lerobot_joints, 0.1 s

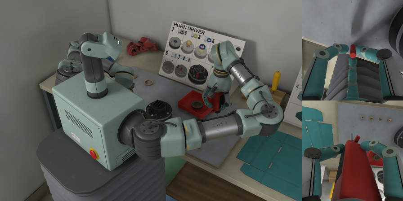R joints 91 39 -72 112 -132 134 130, 449 -175 1053, 0 2 -100, 26 96 2, 39, tips 0 -26 144, 27 11 145, -24 12 145. L joints 68 54 -92 140 -147 107 26, 307 219 842, 0 0 -100, 89 -46 -1, 18, tips 0 16 146, 15 -9 146, -14 -8 147. Torso joints 369. Base. Camera -456 -784 1986, 51 57 -64, 71 -70 -5
{"right_j1.pos": 91.1, "right_j2.pos": 39.3, "right_j3.pos": -72.2, "right_j4.pos": 111.8, "right_j5.pos": -131.5, "right_j6.pos": 133.6, "right_j7.pos": 129.6, "right_grip.pos": 27, "right_thumb_x.pos": 0.0, "right_thumb_y.pos": -26.0, "right_thumb_z.pos": 144.1, "right_index_x.pos": 27.1, "right_index_y.pos": 11.5, "right_index_z.pos": 145.4, "right_middle_x.pos": -24.2, "right_middle_y.pos": 12.3, "right_middle_z.pos": 145.0, "left_j1.pos": 68.3, "left_j2.pos": 53.9, "left_j3.pos": -91.8, "left_j4.pos": 140.4, "left_j5.pos": -146.9, "left_j6.pos": 106.5, "left_j7.pos": 25.9, "left_grip.pos": 12, "left_thumb_x.pos": 0.0, "left_thumb_y.pos": 16.2, "left_thumb_z.pos": 146.2, "left_index_x.pos": 15.3, "left_index_y.pos": -8.9, "left_index_z.pos": 146.3, "left_middle_x.pos": -14.4, "left_middle_y.pos": -8.4, "left_middle_z.pos": 146.6, "t1.pos": 368.7, "forward.pos": 0.0, "left.pos": 0.0, "turn_left.pos": 0.0}

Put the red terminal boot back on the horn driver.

{"right_j1.pos": 91.2, "right_j2.pos": 39.3, "right_j3.pos": -72.2, "right_j4.pos": 111.8, "right_j5.pos": -131.5, "right_j6.pos": 133.7, "right_j7.pos": 129.5, "right_grip.pos": 17, "right_thumb_x.pos": -1.0, "right_thumb_y.pos": -4.0, "right_thumb_z.pos": 133.9, "right_index_x.pos": -7.8, "right_index_y.pos": -4.8, "right_index_z.pos": 124.4, "right_middle_x.pos": 10.2, "right_middle_y.pos": -2.6, "right_middle_z.pos": 123.4, "left_j1.pos": 68.3, "left_j2.pos": 53.9, "left_j3.pos": -91.8, "left_j4.pos": 140.5, "left_j5.pos": -146.9, "left_j6.pos": 106.5, "left_j7.pos": 25.9, "left_grip.pos": 7, "left_thumb_x.pos": 0.0, "left_thumb_y.pos": 12.2, "left_thumb_z.pos": 146.2, "left_index_x.pos": 11.3, "left_index_y.pos": -6.9, "left_index_z.pos": 146.2, "left_middle_x.pos": -10.4, "left_middle_y.pos": -5.4, "left_middle_z.pos": 146.6, "t1.pos": 368.7, "forward.pos": 0.0, "left.pos": 0.0, "turn_left.pos": 0.0}
